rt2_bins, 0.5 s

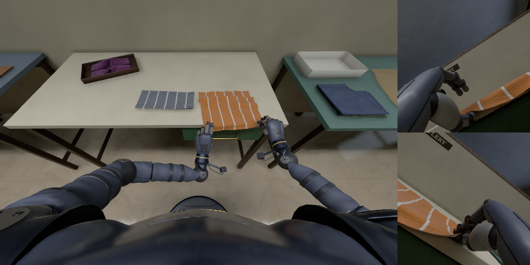R 530 -319 859, 81 10 -58, 57 7 82, 0, tips 14 43 124, 26 47 125, 6 51 126, -10 43 56, -22 42 51. L 497 -53 848, 95 -15 -26, -26 3 -97, 40, tips 15 -19 125, 24 -74 125, 6 -74 125, -10 -40 66, -21 -39 60. Base. Head 0 57. Camera 120 0 1403, 54 0 -84, 0 -100 0

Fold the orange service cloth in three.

0 128 128 128 128 128 128 255 128 128 128 128 128 128 128 128 128 128 128 128 128 128 128 133 128 127 128 128 128 149 128 128 128 128 128 128 128 128 128 128 128 128 128 128 128 128 128 128 128 128
